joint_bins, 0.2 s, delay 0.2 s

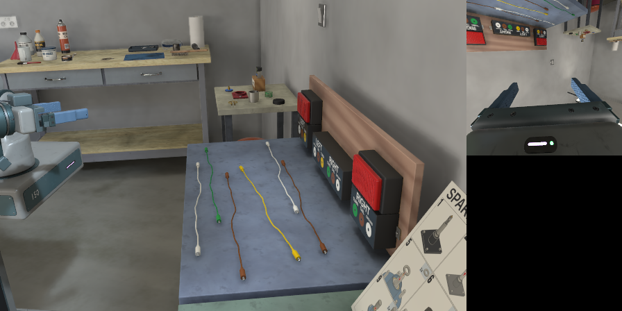R joints 90 22 30 127 60 91 32, 357 -169 343, 59 80 -9, -81 59 -4, 110. Torso joints 541. Base. Camera 830 -1027 589, -13 92 -37, 99 12 -4

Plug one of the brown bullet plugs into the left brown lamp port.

128 128 128 128 128 128 128 255 128 168 129 140
